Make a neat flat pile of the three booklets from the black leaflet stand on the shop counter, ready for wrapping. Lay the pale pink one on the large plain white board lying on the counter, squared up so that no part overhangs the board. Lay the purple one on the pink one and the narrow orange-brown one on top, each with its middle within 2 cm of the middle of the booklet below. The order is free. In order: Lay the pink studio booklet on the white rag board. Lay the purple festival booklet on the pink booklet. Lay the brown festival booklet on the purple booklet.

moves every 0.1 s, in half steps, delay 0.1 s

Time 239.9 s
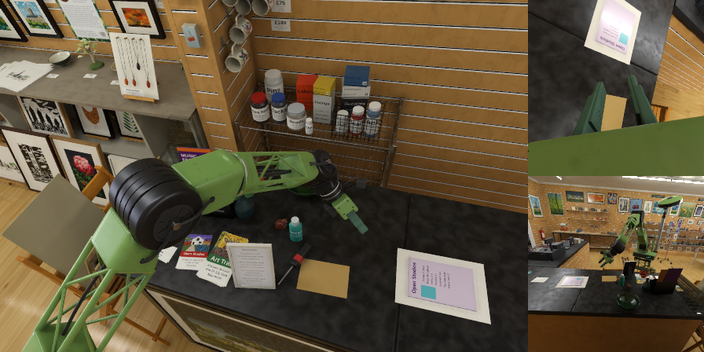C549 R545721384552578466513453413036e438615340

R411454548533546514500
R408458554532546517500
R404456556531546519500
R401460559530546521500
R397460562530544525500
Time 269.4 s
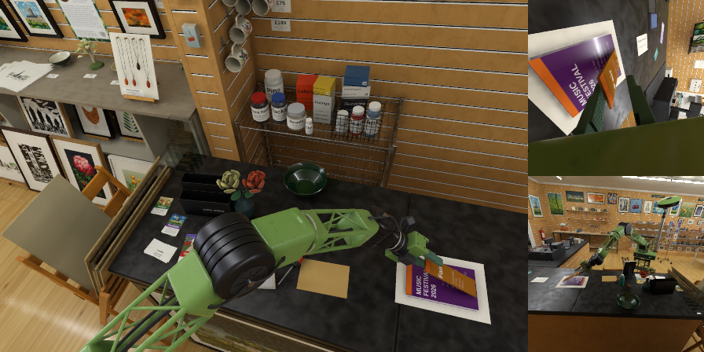C549 R599746362577559476556419482036e467645329

hold
R499502502
R495510502
R488520503
R482532505
R479540508
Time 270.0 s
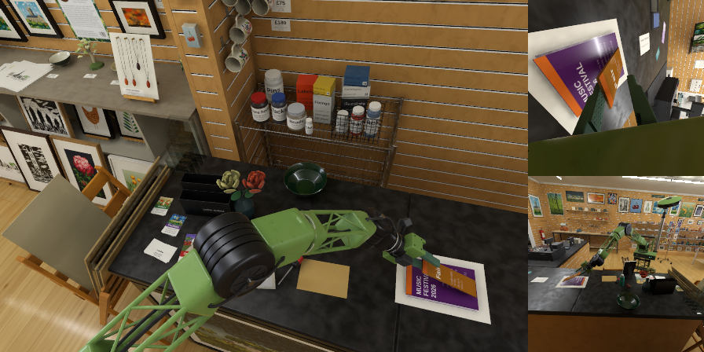C549 R597749363577559476556419482036e467645330

R479548508
R480548506
R482542505
R480534504
R477522507
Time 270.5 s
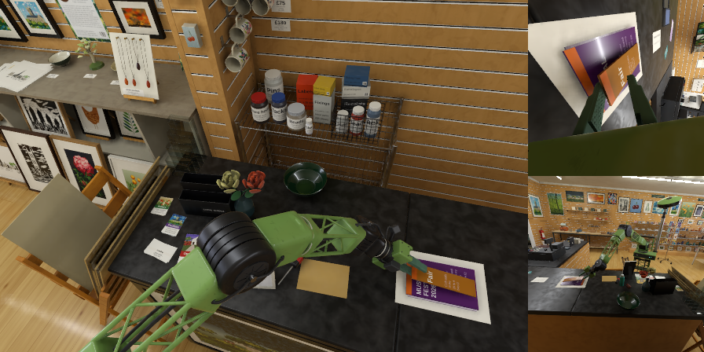C549 R592761364577559476556419482036e467650333

R473508509
R471498510
R472486509
R472468509
R472450509
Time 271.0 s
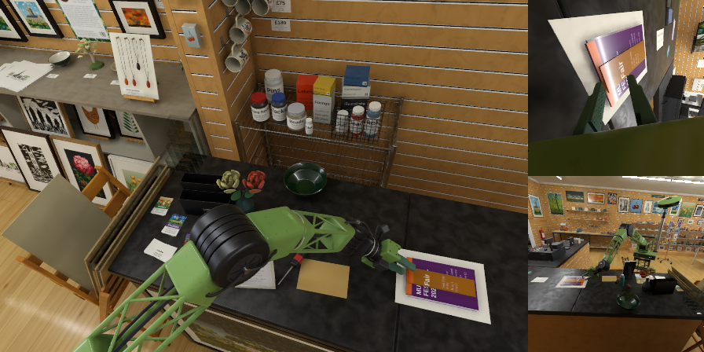C549 R584761367577559476556419482036e464647336

R475450506
R484460506
R492478503
hold
hold
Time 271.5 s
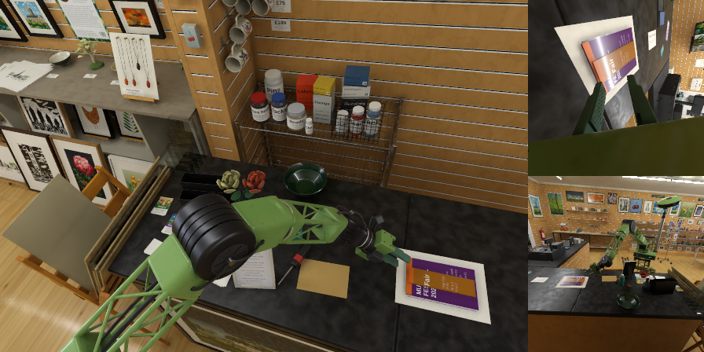C549 R579751368577559476556419482036e459637335

R492478498500500500540
R482454496500500500540
R472426493500500500540
R468414493499500502540
R464404492500500500540
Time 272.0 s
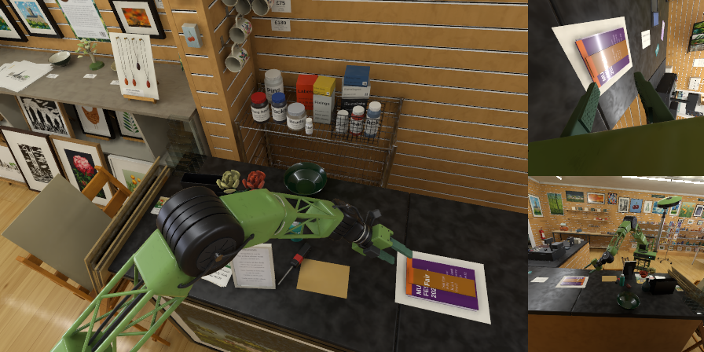C549 R575739367577559476556419482065e454629334

R464406492500500500532
R470424493
R478448494
R492474498
hold
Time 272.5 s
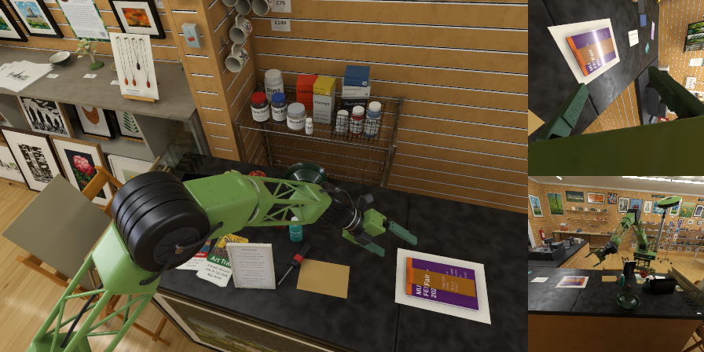C549 R567719366577559476556419482104e443611328

hold
hold
hold
hold
hold
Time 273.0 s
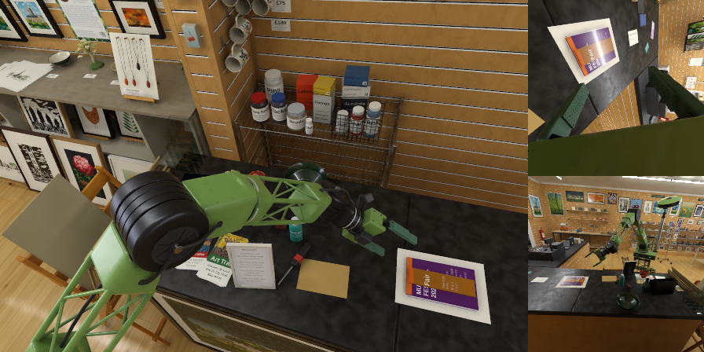C549 R567719366577559476556419482104e443611328

hold
hold
hold
hold
hold
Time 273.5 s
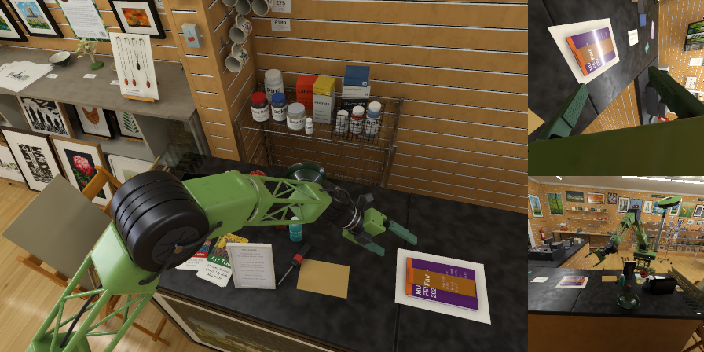C549 R567719366577559476556419482104e443611328

done
